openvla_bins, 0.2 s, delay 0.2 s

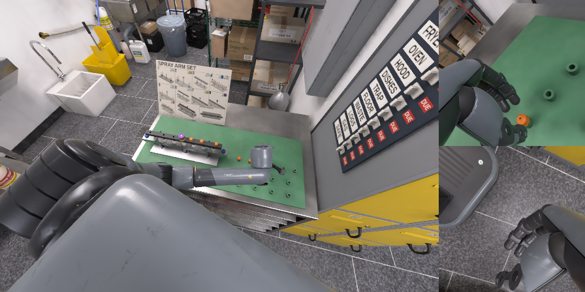R 272 724 625, -40 90 16, 31 -3 95, 32, tips 17 23 124, 26 71 125, 6 71 124, -15 71 121. L 208 69 762, -1 53 85, -48 74 -47, 29, tips 17 -24 124, 26 -69 125, 6 -69 125, -13 -40 67. Base. Head 31 57. Camera 1618, 0 -54 -84

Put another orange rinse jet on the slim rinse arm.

128 128 128 128 128 128 83 128 128 128 128 128 128 128 128 128 128 128 128 128 130 132 128 128 128 0 128 123 126 127 132 127 128 132 127 128 128 128 128 128 128 128 128
